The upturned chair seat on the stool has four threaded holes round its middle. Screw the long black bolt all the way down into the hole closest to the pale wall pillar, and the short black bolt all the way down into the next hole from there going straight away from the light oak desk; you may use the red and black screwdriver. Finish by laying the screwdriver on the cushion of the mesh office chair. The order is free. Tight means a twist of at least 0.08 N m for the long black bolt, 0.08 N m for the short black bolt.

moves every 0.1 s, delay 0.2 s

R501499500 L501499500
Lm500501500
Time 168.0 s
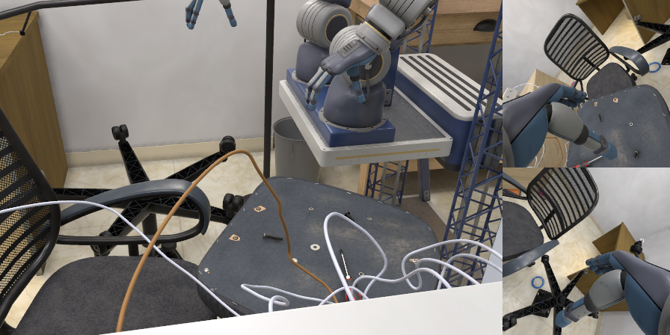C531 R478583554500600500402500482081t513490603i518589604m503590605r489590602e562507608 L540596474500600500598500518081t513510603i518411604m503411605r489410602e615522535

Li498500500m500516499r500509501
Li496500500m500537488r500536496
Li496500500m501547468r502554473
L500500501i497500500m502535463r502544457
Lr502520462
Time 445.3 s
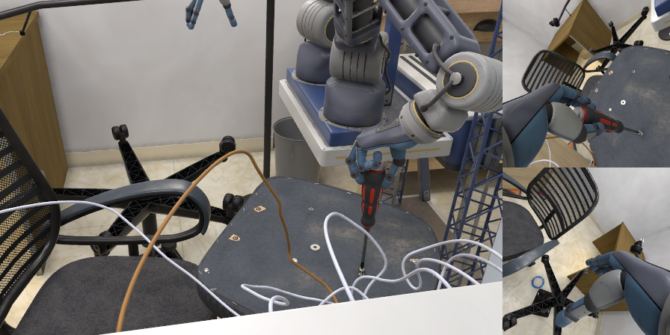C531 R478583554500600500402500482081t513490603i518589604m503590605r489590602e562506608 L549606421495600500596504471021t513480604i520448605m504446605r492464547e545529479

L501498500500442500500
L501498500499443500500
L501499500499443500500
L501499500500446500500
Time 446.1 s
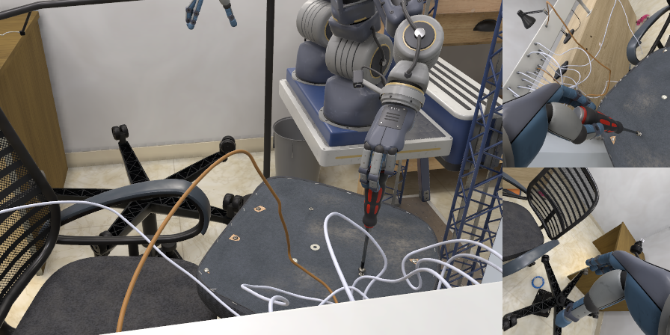C531 R478583554500600500402500482081t513490603i518589604m503590605r489590602e562506608 L549606421498600495546505588021t512480604i520448604m504446605r492464547e541513506

L501500500500557500500
L501500501500559500500
L501500502500559500500
L502500502500558500500
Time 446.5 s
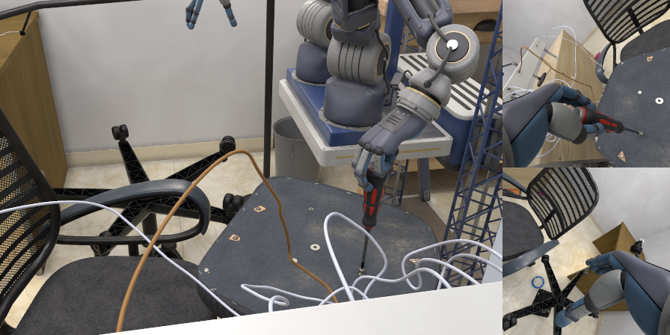C531 R478583554500600500402500482081t513490603i518589604m503590605r489590602e562506608 L548606421497600497595504531021t512480604i520448604m504446605r492464547e544521490

L502500501501558500500
L502500501501558500500
L501500501501558500500
L501500501500554501500
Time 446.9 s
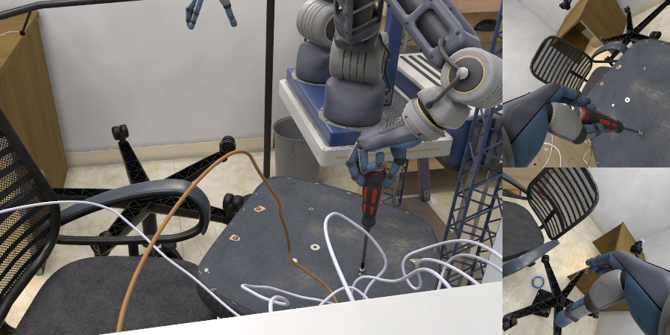C531 R478583554500600500402500482081t513490603i518589604m503590605r489590602e562506608 L549606422496600501584504447021t512480604i520448604m504446605r492464547e545532475

L501500500500533501500
L500500500500512500500
hold
hold
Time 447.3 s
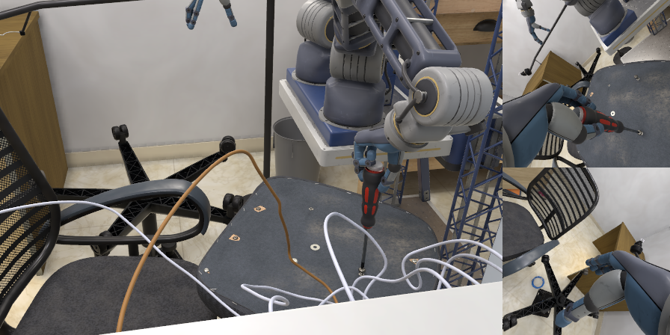C531 R478583554500600500402500482081t513490603i518589604m503590605r489590602e562506608 L549607422497600503547505412021t512480604i520448604m504446605r492464547e543537470

L501499501
L501498501500495500500
L501498500500475500500
L500498500500454500500
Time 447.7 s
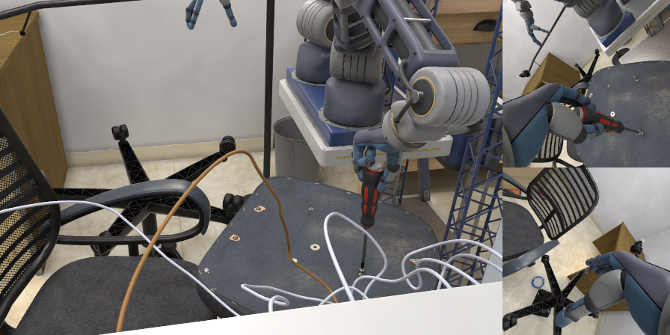C531 R478583554500600500402500482081t513490603i518589604m503590605r489590602e562506608 L549606422497600503549504413021t512480604i520448604m504446605r492464547e543537471

L500498501500444500500
L500498501500442501500
L500498500499442501500
L500498500499443500500
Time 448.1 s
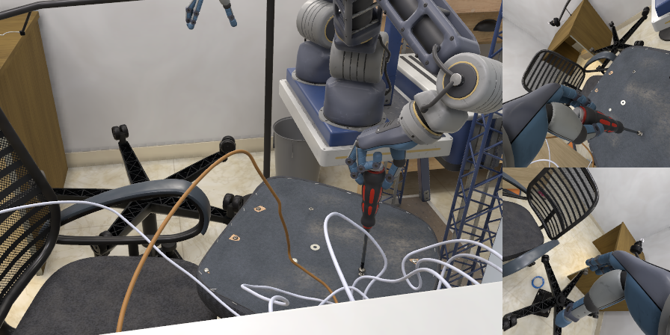C531 R478583554500600500402500482081t513490603i518589604m503590605r489590602e562506608 L549606422495600500596505472021t512480604i520448604m504446605r492464547e545529478

L500498500500443500500
L501499499500442500500
L501499499500442500500
L501499500500447500500
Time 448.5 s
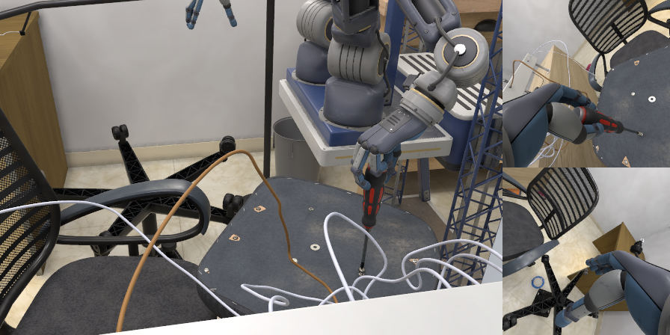C531 R478583554500600500402500482081t513490603i518589604m503590605r489590602e562506608 L549606421497600497583505555021t512480604i520448604m504446605r492464547e542518495

L501500501499467500500
L501500500499492500500
L501500500500522499500
L500500500500547499500
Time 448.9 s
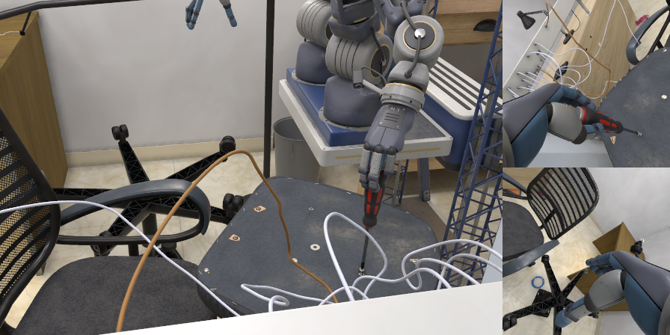C531 R478583554500600500402500482081t513490603i518589604m503590605r489590602e562506608 L549606421498600495547505588021t512480604i520448604m504446605r492464547e541514506

L501500501500557500500
L502500501500559500500
L502500501500559500500
L501500502501558500500
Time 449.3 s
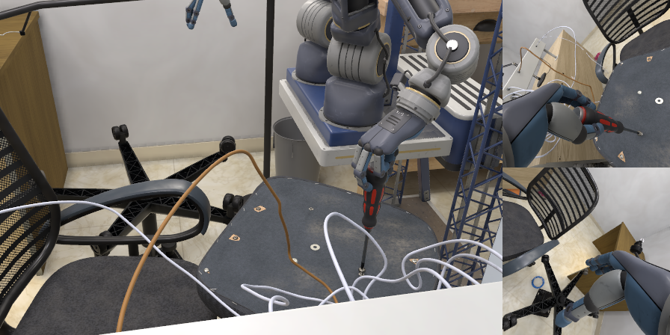C531 R478583554500600500402500482081t513490603i518589604m503590605r489590602e562506608 L549606421497600497595504531021t512480604i520448604m504446605r492464547e544521490

L501500502501558500500
L502500501500558501500
L502500500500558501500
L501500500501553500500
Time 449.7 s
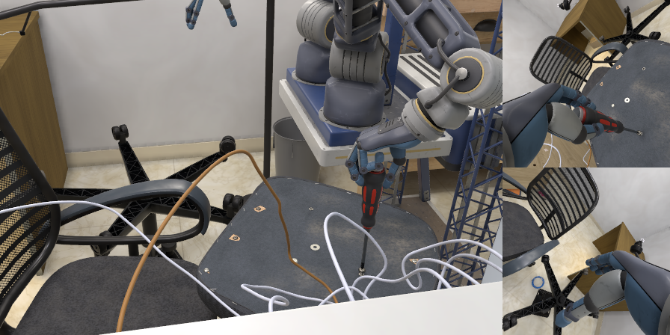C531 R478583554500600500402500482081t513490603i518589604m503590605r489590602e562506608 L549607422496600501584504446021t512480604i520448604m504446605r492464547e545532475

L501499501501533500500
L500498501500508500500
L500498501499478500500
L500498500499454500500
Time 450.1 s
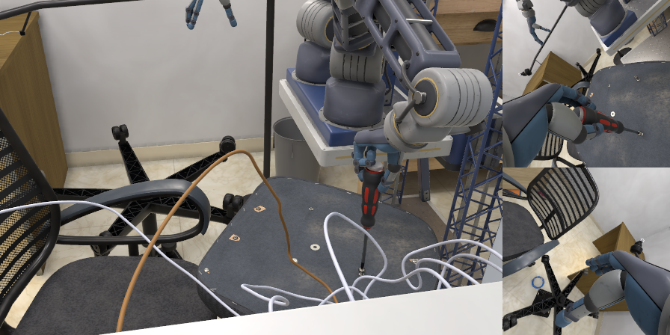C531 R478583554500600500402500482081t513490603i518589604m503590605r489590602e562506608 L549606422497600504549505413021t512480604i520448604m504446605r492464547e543537470

L500498500500443500500
L500498500500442501500
L500498500500442501500
L500498500500442500500
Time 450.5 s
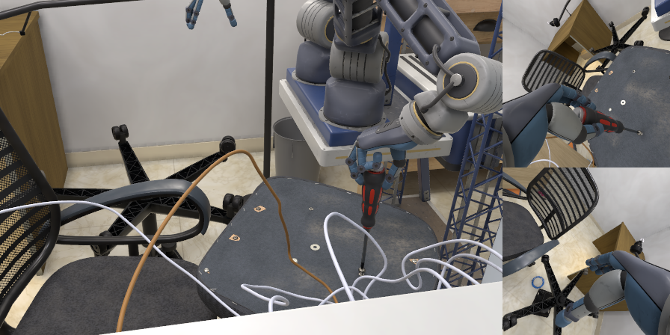C531 R478583554500600500402500482081t513490603i518589604m503590605r489590602e562506608 L549606421495600500596504471021t512480604i520448604m504446605r492464547e545529478

L500498500500442500500
L501499500500442500500
L501499500500443500500e497478546
L501499500499447500500
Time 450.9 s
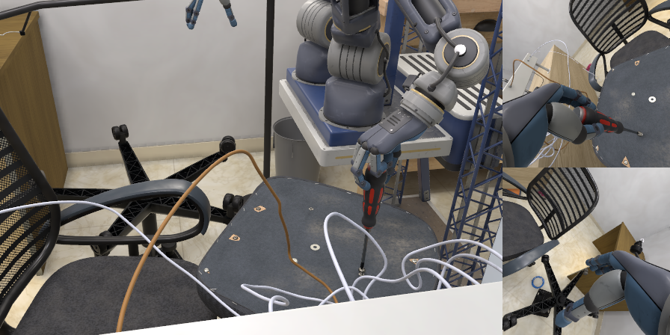C531 R478583554500600500402500482081t513490603i518589604m503590605r489590602e562506608 L549606421496600497583505555021t512480604i520448604m504446605r492464547e542518495

L502499500499466500500
L501500500500492499500
L501501500500523499500
L500500500500547499500
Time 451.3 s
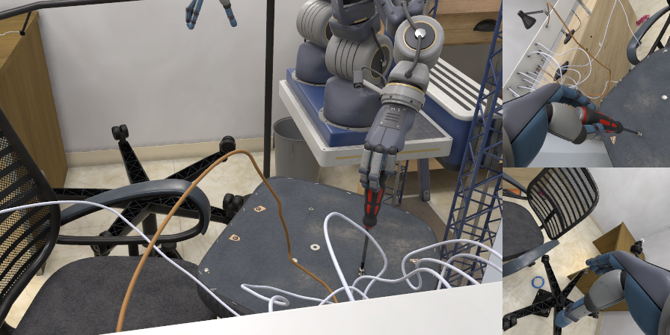C531 R478583554500600500402500482081t513490603i518589604m503590605r489590602e562506608 L549607421498600495547505588021t512480604i520448604m504446605r492464547e541514506

L501500501500557500500
L501500501500559500500
L502500502500559500500
L502500502500559501500
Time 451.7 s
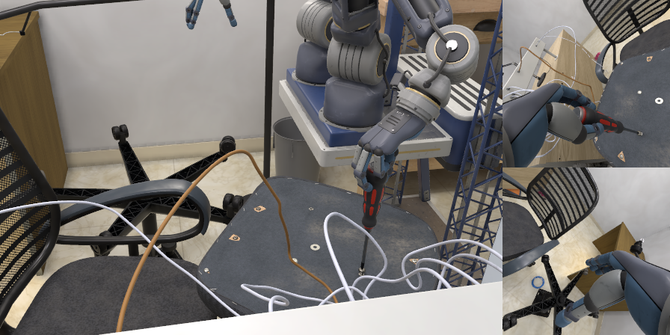C531 R478583554500600500402500482081t513490603i518589604m503590605r489590602e562506608 L549607421497600497595504531021t512480604i520448604m504446605r492464547e544521490

L502500501501558501500
L501500501501558500500
L501500501500558500500
L501500500500553500500
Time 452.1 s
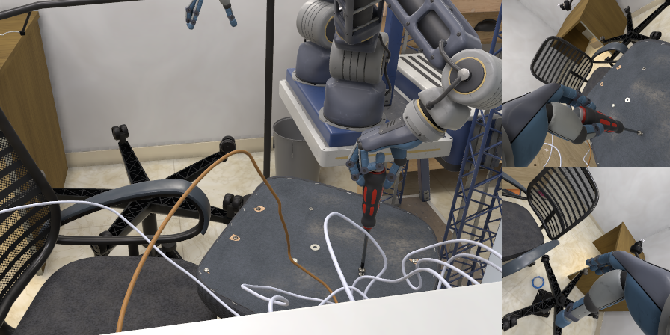C531 R478583554500600500402500482081t513490603i518589604m503590605r489590602e562506608 L549607422496600501584504446021t512480604i520448604m504446605r492464547e545532475

L501500500500533500500
L500500501500512500500
hold
hold
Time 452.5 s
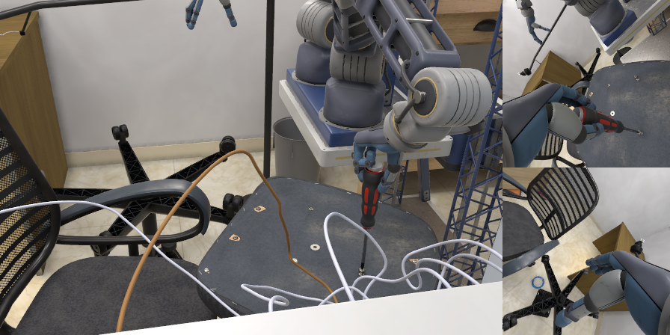C531 R478583554500600500402500482081t513490603i518589604m503590605r489590602e562506608 L549607422497600503547504412021t512480604i520448604m504446605r492464547e543538471

L501499500
L501498500500496500500
L501498501500476500500
L500498501500454500500
L500498500500444501500
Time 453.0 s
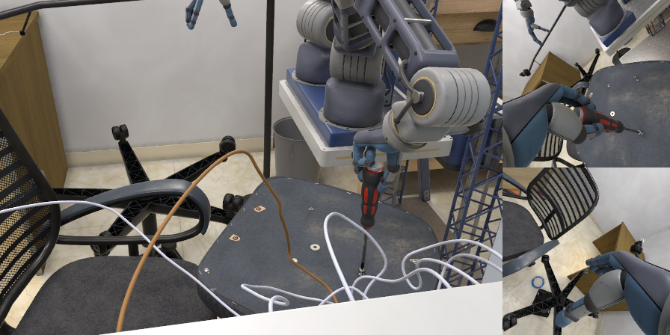C531 R478583554500600500402500482081t513490603i518589604m503590605r489590602e562506608 L549607422497600503553504415021t512480604i520448604m504446605r492464547e544536472

L500498500499442501500
L500498500499442500500
L500498500500442500500
L500498500500442501500
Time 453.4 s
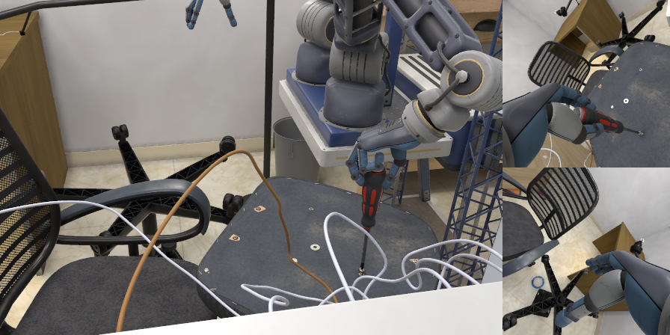C531 R478583554500600500402500482081t513490603i518589604m503590605r489590602e562506608 L549606421495600499598504482021t512480604i520448604m504446605r492464547e545526482

L500499500500443500500
L501499500500443500500
L502499500500446500500
L502500500500466500500
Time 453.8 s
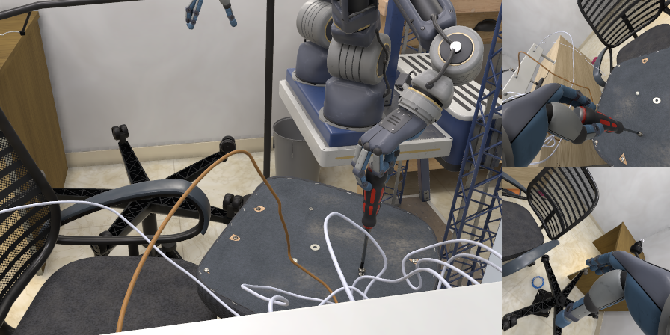C531 R478583554500600500402500482081t513490603i518589604m503590605r489590602e562506608 L548606421497600496577505564021t512480604i520448604m504446605r492464547e542516500

L501500500499492499500
L501500500499523499500
L500500500500547499500
L501500500500557500500
